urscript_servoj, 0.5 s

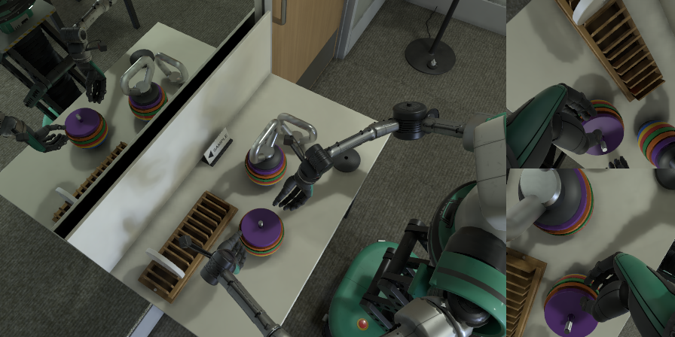R joints 66 12 -67 89 54 -85 171, 511 118 132, 30 77 -57, -3 -59 -81, 19, tips 15 31 123, 21 65 126, 4 64 125, -12 63 121, -27 65 109. L joints 101 66 -108 83 118 -63 98, 545 289 157, 10 -89 -45, -12 -46 88, 23, tips 15 -28 124, 21 -66 125, 4 -67 125, -13 -67 122, -27 -68 110. Torso joints 275. Base. Camera 264 560 1240, 29 -39 -87, -84 -55 -4
servoj([1.1468, 0.2042, -1.1725, 1.5530, 0.9376, -1.4778, 2.9912]) # right
rq_move(205) # right
set_thumb([0.015, 0.031, 0.123]) # right
set_index([0.021, 0.065, 0.126]) # right
set_middle([0.004, 0.064, 0.125]) # right
set_ring([-0.012, 0.063, 0.121]) # right
set_little([-0.027, 0.065, 0.109]) # right
servoj([1.7701, 1.1496, -1.8883, 1.4546, 2.0634, -1.1015, 1.7151]) # left
rq_move(193) # left
set_thumb([0.015, -0.028, 0.124]) # left
set_index([0.021, -0.066, 0.125]) # left
set_middle([0.004, -0.067, 0.125]) # left
set_ring([-0.013, -0.067, 0.122]) # left
set_little([-0.027, -0.068, 0.110]) # left
set_torso([0.275])
set_base([0.000, 0.000, 0.0000])

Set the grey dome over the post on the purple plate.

servoj([1.1952, 0.2187, -1.1100, 1.6081, 0.9880, -1.5731, 2.9993]) # right
rq_move(199) # right
set_thumb([0.015, 0.030, 0.124]) # right
set_index([0.021, 0.065, 0.125]) # right
set_ring([-0.013, 0.066, 0.122]) # right
set_little([-0.028, 0.068, 0.109]) # right
servoj([1.7908, 1.1547, -1.8718, 1.4544, 2.0613, -1.1379, 1.7263]) # left
set_middle([0.004, -0.066, 0.125]) # left
set_ring([-0.012, -0.067, 0.122]) # left
set_base([0.000, 0.000, 0.0002])
